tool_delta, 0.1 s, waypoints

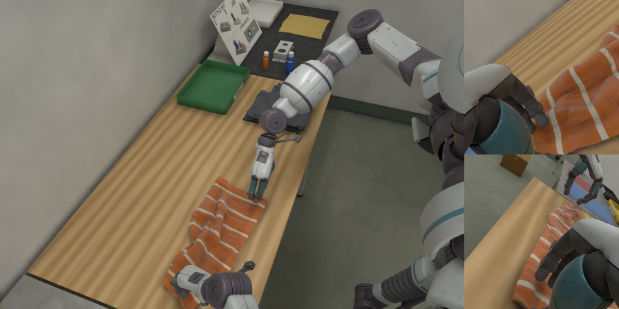R 100 1077 916, -4 100 -7, -41 -8 -91, 39, tips 22 29 153, 30 88 155, 6 88 154. L -107 1075 524, -6 100 5, 83 8 -55, 39, tips 21 -29 153, 30 -88 154, 6 -88 154. Base. Camera 1136, 0 70 71, 100 0 0

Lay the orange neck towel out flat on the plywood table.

R498505518500500500501t500500500i500500500m500500500 L498498518500500500499t500500500i500500500m500500500 B500500500
